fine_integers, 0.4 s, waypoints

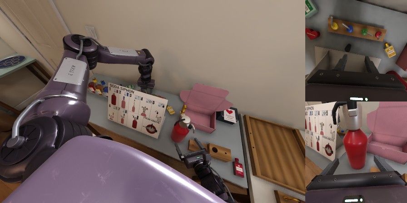R 362 -44 130, 68 61 -41, 67 -74 0, 110. L 556 336 163, 0 0 -100, 25 -97 0, 55. Base. Camera 121 38 727, 53 31 -79, 49 -87 0
36242,-4357,13024,-21921,-8469,-14276,11000,55559,33567,16310,31116,4020,-46,5462,0,0,0

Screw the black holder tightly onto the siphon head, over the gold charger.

36242,-4323,12987,-21919,-8457,-14272,11000,54234,37395,11950,31116,4030,4,5462,-2,10,2
